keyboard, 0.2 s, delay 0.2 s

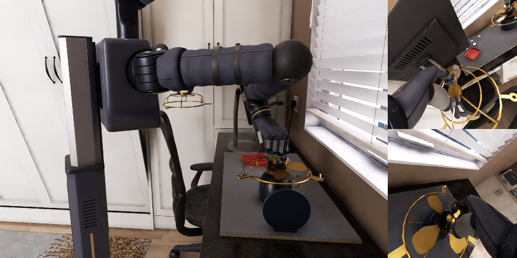R 256 297 828, 0 100 0, 44 0 -90, 11, tips 15 29 124, 17 66 125, 7 44 71, -10 40 63, -21 39 57. L -54 129 1357, -1 100 0, -100 -1 8, 33, tips 15 -24 124, 23 -71 126, 7 -72 125, -10 -43 56, -22 -42 51. Base. Camera 454, 0 23 97, 100 2 0

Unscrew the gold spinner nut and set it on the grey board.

R> w1 q22 x11 thumb 0 -4 3 index 0 3 3 middle 0 0 -3 ring 0 0 -2 little 0 0 -2 L> x15
